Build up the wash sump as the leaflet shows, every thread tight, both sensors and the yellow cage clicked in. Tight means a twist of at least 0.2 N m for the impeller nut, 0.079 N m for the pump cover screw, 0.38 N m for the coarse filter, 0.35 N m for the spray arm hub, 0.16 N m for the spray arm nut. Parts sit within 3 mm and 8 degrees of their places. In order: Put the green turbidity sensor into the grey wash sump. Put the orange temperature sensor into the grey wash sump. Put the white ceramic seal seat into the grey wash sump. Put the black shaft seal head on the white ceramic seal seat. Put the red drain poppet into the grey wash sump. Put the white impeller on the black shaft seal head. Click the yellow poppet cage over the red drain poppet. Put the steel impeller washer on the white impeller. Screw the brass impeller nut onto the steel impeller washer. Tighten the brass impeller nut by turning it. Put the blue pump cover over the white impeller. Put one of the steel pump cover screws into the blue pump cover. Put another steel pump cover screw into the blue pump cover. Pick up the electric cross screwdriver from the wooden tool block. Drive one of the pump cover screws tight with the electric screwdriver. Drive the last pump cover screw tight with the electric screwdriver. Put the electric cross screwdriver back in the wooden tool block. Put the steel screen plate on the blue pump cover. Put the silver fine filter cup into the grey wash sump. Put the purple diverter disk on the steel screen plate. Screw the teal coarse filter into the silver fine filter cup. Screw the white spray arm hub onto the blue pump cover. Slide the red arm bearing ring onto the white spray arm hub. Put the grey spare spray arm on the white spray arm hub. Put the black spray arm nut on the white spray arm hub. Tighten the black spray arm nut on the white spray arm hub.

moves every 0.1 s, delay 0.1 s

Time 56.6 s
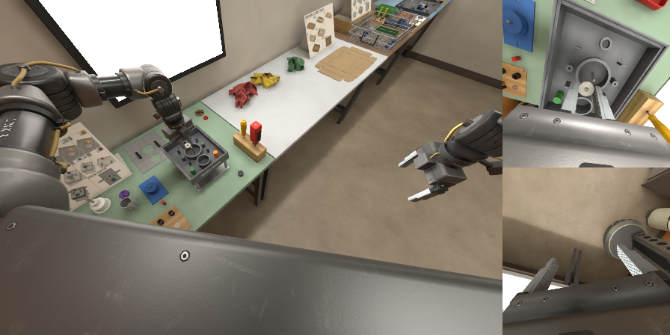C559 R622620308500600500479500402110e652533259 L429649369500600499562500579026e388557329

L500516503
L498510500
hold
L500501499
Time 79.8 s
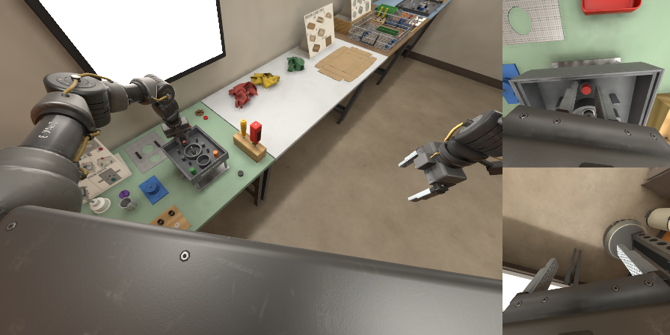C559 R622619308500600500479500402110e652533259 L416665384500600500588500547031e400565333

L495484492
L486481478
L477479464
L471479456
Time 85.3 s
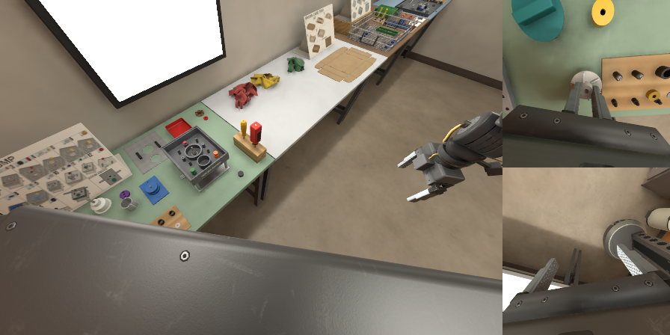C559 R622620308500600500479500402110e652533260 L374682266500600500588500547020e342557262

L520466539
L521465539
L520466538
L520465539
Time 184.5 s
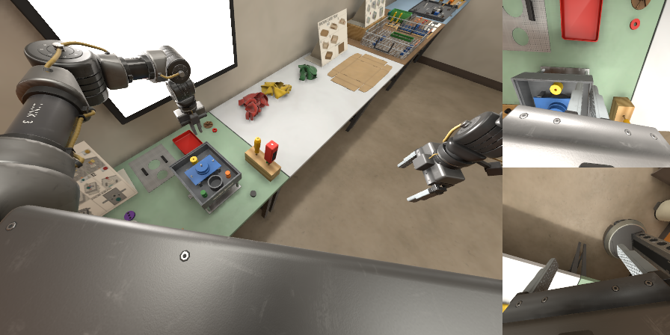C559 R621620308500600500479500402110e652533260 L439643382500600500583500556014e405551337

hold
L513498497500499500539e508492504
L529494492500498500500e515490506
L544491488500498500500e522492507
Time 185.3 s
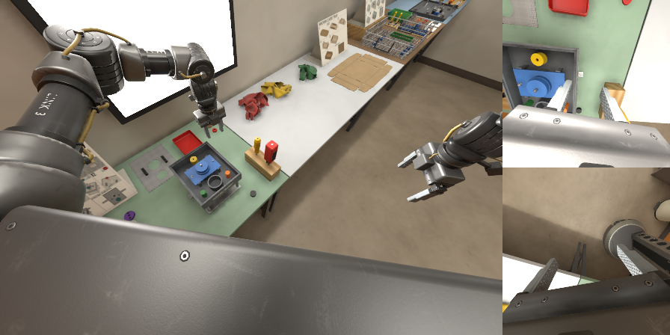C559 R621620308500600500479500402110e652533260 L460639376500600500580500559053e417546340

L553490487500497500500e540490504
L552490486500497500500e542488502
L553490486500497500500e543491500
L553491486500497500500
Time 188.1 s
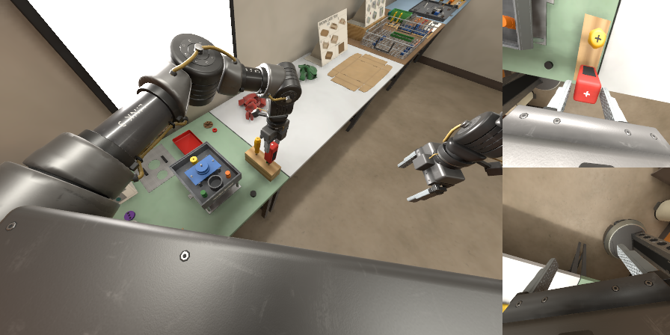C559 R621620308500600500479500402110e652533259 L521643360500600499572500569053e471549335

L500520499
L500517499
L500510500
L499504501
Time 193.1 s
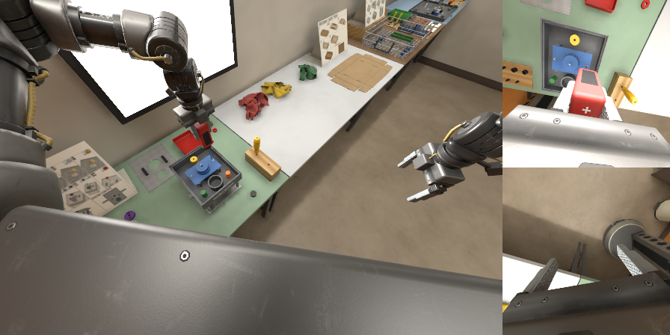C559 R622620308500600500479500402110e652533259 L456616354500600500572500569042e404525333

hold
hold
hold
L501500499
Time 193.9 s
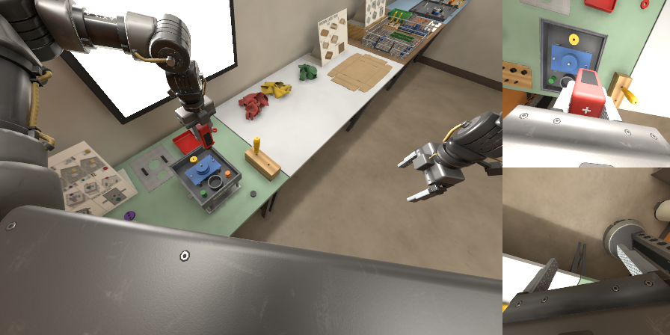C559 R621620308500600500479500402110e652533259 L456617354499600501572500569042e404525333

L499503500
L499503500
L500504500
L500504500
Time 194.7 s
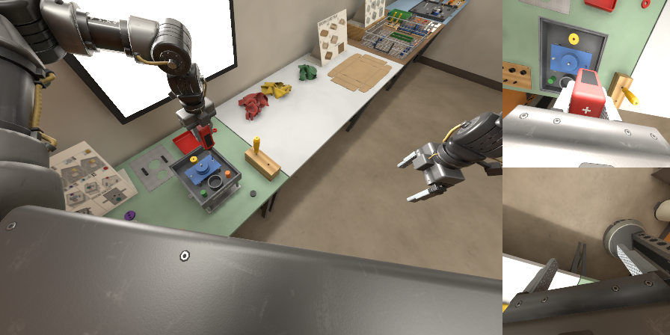C559 R621620308500600500479500402110e652533260 L456619355499600501572500569042e404526334

hold
hold
L499506501
hold
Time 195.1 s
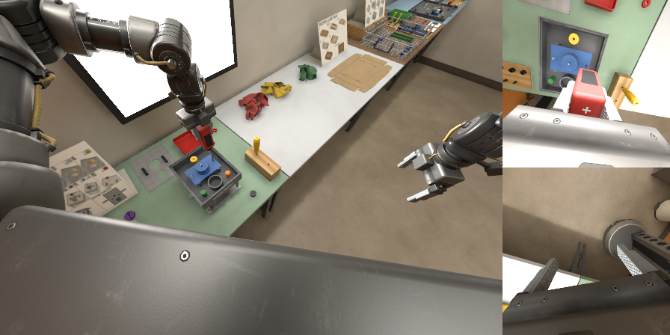C559 R621620308500600500479500402110e652533260 L456619355499600500572500569042e404526334

hold
L499506500
hold
hold
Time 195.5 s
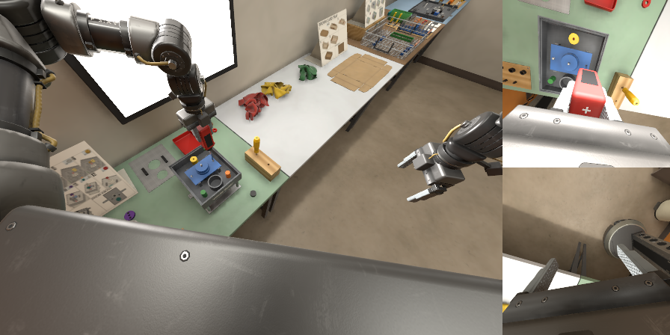C559 R621620308500600500479500402110e652533260 L456619355499600501572500569042e404527334

L499506501
hold
hold
hold
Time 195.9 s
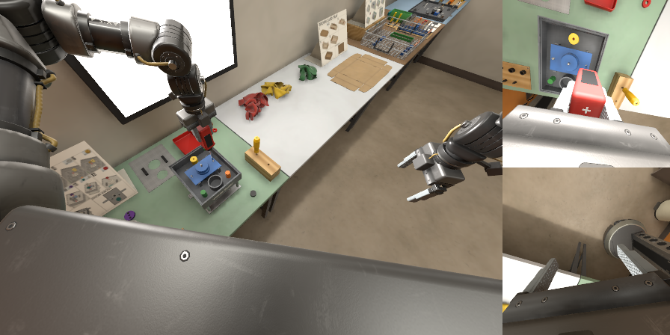C559 R621620308500600500479500402110e652533260 L456619355499600500572500569042e404527334

hold
L499506500
hold
hold
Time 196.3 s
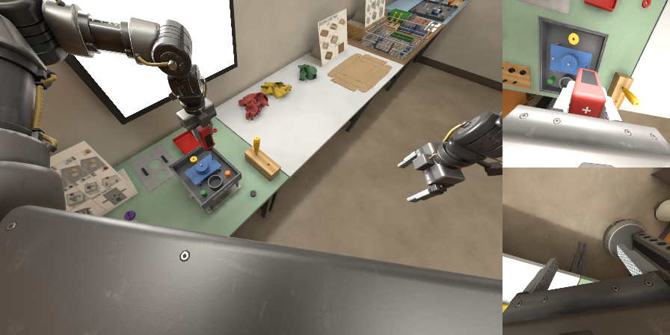C559 R621620308500600500479500402110e652533260 L456620355499600501572500569042e404527334

hold
hold
L499506501
hold
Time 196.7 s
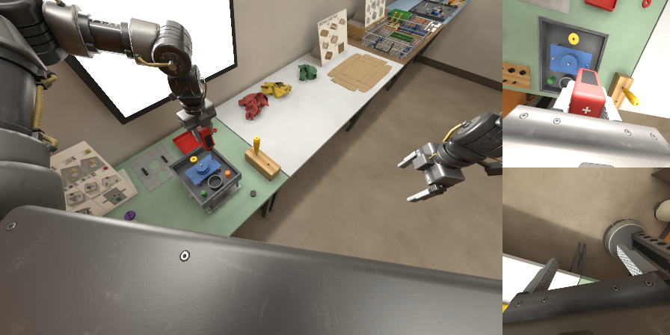C559 R621620308500600500479500402110e652533260 L456620354499600501572500569042e404527334

hold
hold
hold
hold
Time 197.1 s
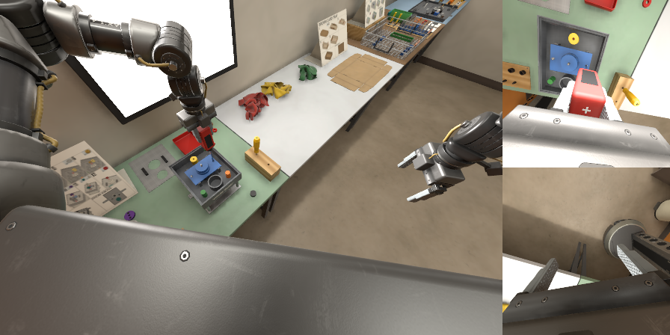C559 R621620308500600500479500402110e652533260 L456620355499600500572500569042e404527334

hold
L499505500
hold
L499506501
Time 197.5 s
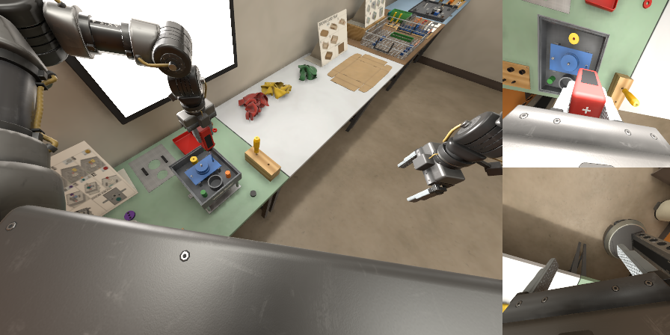C559 R621620308500600500479500402110e652533260 L456620355499600501571500570042e404527334

hold
hold
hold
hold
L499497500
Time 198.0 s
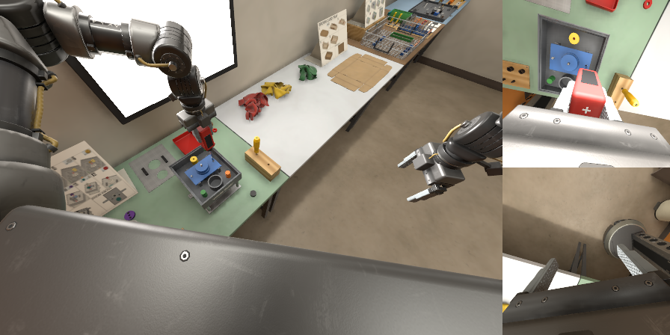C559 R621620308500600500479500402110e652533260 L456620355499600500571500571042e404528334

L497487500
L487477501
L475466500e481476485
L466466491e475469479
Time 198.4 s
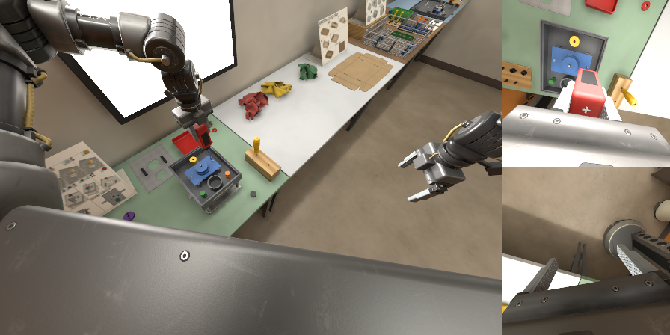C559 R621620307500600499479499402110e652533258 L453615354500600500572500569041e402526331

L463476483e468477476
L468489472e467489478
L476502463e470500482
L483509460e475505486
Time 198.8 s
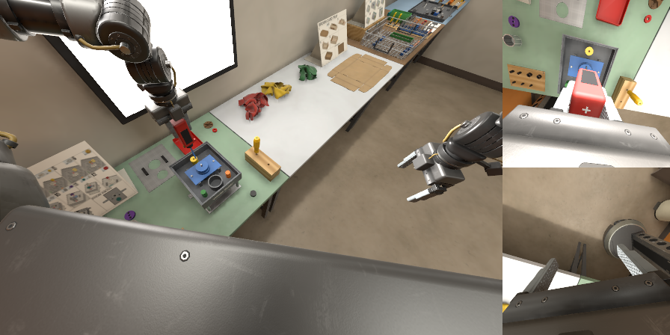C559 R621620308500600500479500402110e652533260 L441607349499600501572500569042e390517324

L488511463e482507490
L494514475e491509497
L498516488e498511502
L500513498e502510504
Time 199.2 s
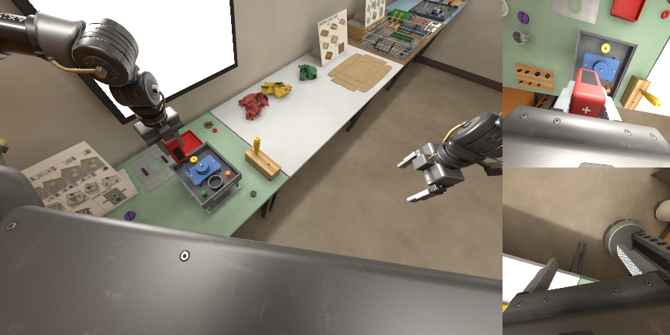C559 R622620308500600500479500402110e652533260 L436613334499600501572500569042e382520320

L500508501e501505502
hold
hold
hold
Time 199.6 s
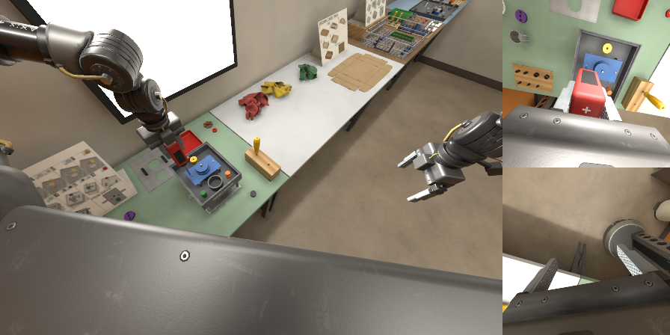C559 R621620307500600500479500402110e652533259 L435616334499600500572500569042e382522320

hold
hold
hold
hold
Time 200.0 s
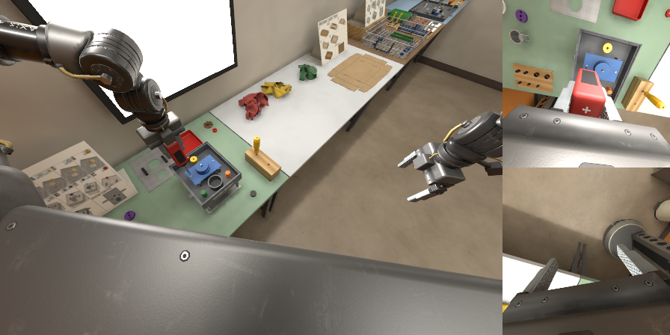C559 R621620308500600500479500402110e652533260 L435616334499600501572500569042e382522320

hold
hold
hold
hold
L500501500
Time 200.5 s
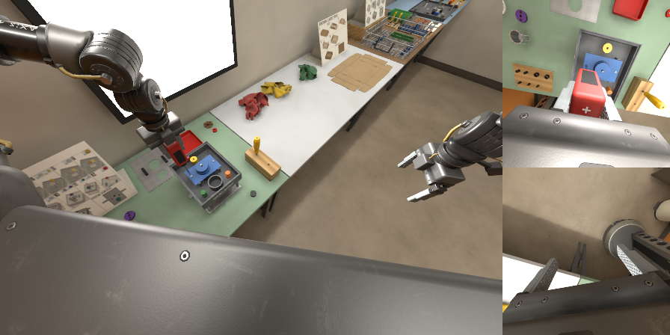C559 R621620308500600500479500402110e652533260 L435616334499600501572500569042e382522320

L500503501
L500503500
L500502500
L500502499
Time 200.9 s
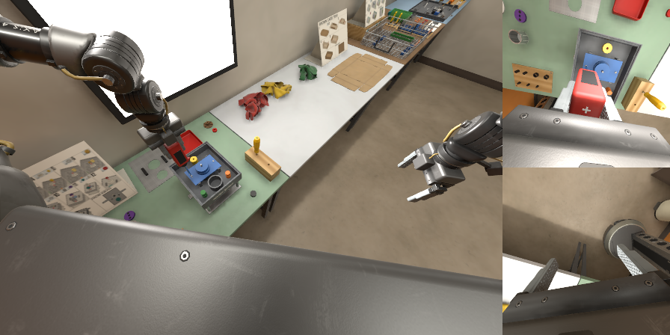C559 R621620308500600500479500402110e652533259 L435617334499600500572500569042e382523321

L500503499
L500503500
L499504500
L499506501
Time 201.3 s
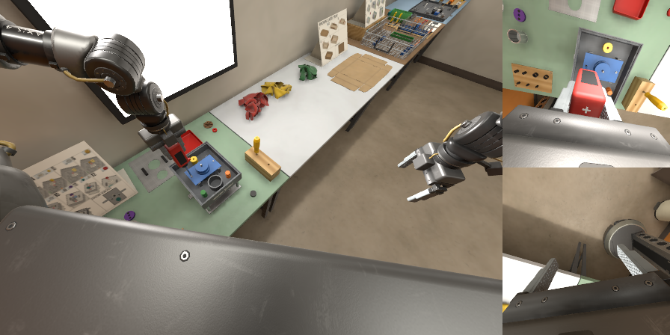C559 R621620308500600500479500402110e652533260 L436618334499600501572500569042e382524321

L499507501
L499508501
hold
hold
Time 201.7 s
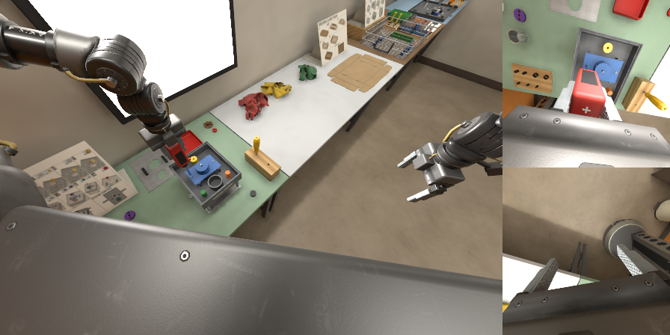C559 R621620308500600500479500402110e652533260 L435618335499600501572500569042e382524322

hold
L498508501
hold
hold
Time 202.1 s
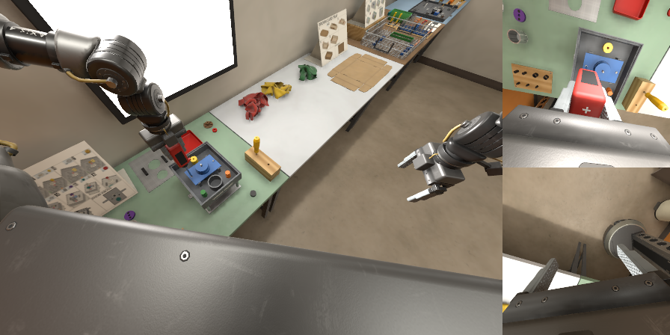C559 R621620308500600500479500402110e652533260 L435619335499600501572500569041e382524322

L499507500
hold
hold
L498507501
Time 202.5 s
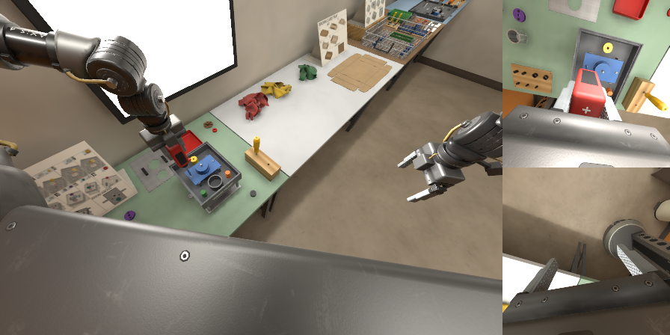C559 R621620308500600500479500402110e652533260 L436619335499600501572500569041e382524322

hold
hold
L499507500
L499507500
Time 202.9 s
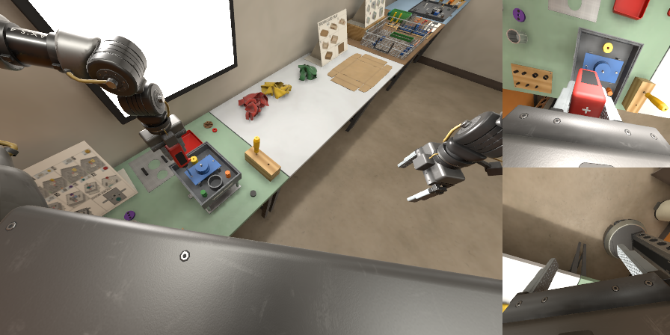C559 R621620308500600500479500402110e652533260 L435619335499600501572500569042e382524322

hold
hold
hold
L498507501
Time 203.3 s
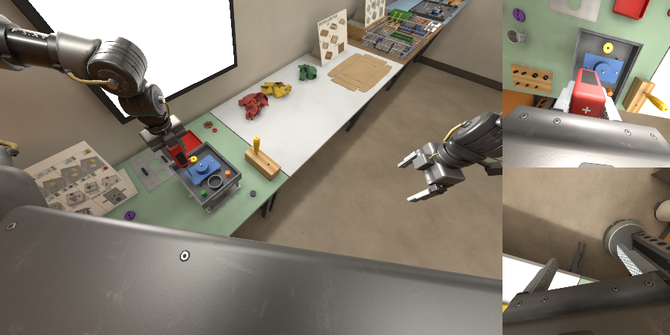C559 R621620308500600500479500402110e652533260 L435619335499600501572500569042e382525322

hold
hold
hold
L499506500
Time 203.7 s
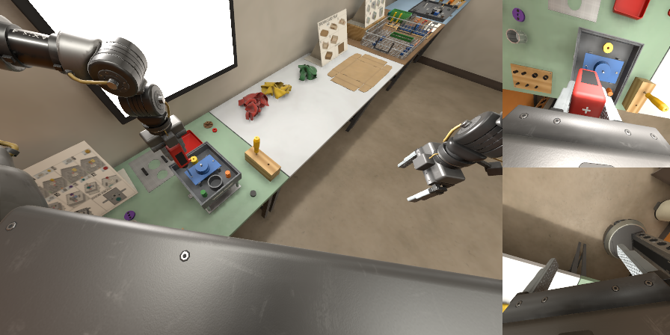C559 R621620308500600500479500402110e652533260 L435620335499600501572500569042e382525322

L499506500
hold
hold
L499506500
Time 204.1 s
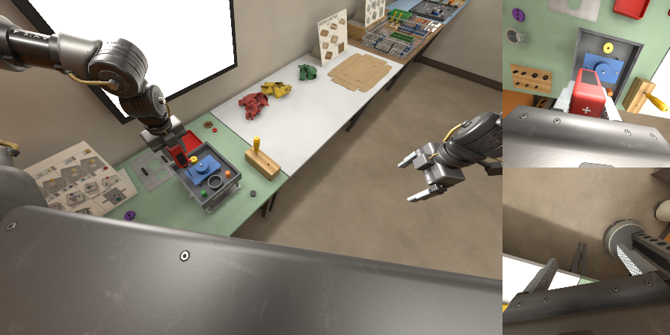C559 R621620308500600500479500402110e652533260 L436620334499600501572500569042e382525322

hold
L499506501
hold
hold
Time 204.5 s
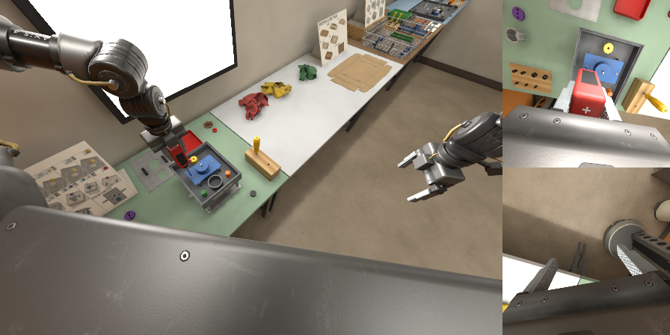C559 R621620308500600500479500402110e652533260 L436620335499600501571500570042e382525322

L499507501
hold
hold
hold
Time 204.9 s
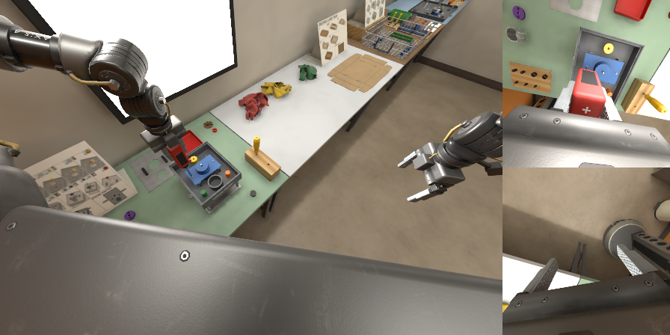C559 R621620308500600500479500402110e652533260 L435620335499600501571500571042e382525322

L498497500
L501488500
L514478500
L531468499e527473509
L546464495e538469512
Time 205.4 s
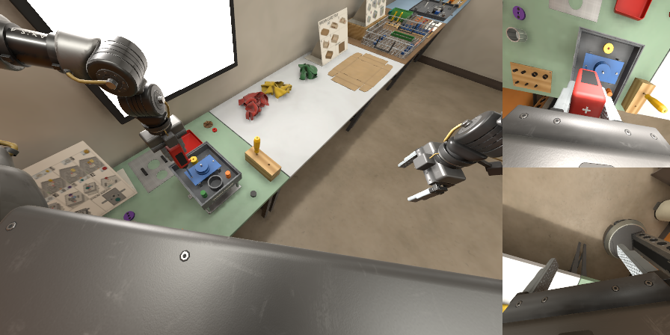C559 R622620307500600499479499402110e653533258 L436619333499600500571501570041e384523321

L553470495e544475514
L553474499e547478512
L551479503e548481511
L550489507e550489512
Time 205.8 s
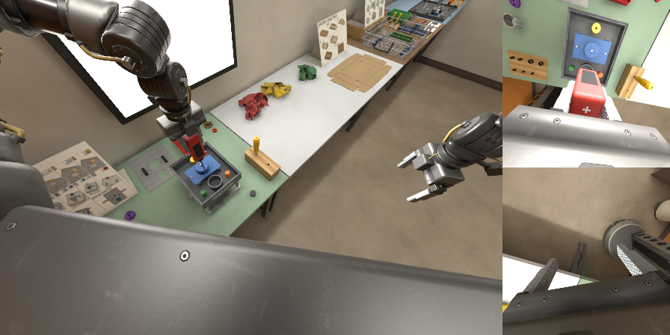C559 R621621308500600500479500402110e651533260 L456605334499600501572500569041e400512328

L552499511500501499500e552498514
L551510516e551507514
L550518520
L547524522
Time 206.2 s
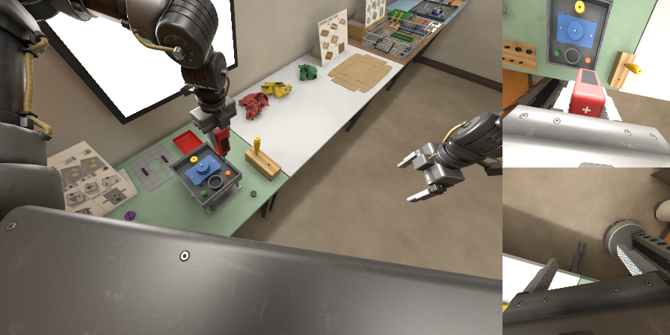C559 R622620308500600500479500402110e653533259 L475603337499600500573501569042e422511332

L545525523
L544525524
L544525523
L545524522
